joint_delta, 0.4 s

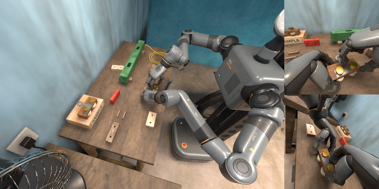R joints 56 57 -56 129 52 -71 50, 517 -29 56, -1 0 -100, 84 54 0, 37, tips 16 20 123, 26 72 124, 6 73 124, -13 41 63. L joints 45 64 -51 124 62 -52 74, 536 41 29, -21 -54 -82, -98 16 14, 61, tips 17 -8 123, 27 -85 125, 6 -86 125, -13 -40 64. Torso joints 551. Base. Camera 608 555 674, -1 -62 -78, -100 -6 6

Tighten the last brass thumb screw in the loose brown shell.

R511503511503518490499499t501501500i500500500m500500500r500499504 L509505510506515490501501t500501500i500500500m500500500r500500503 B500500500
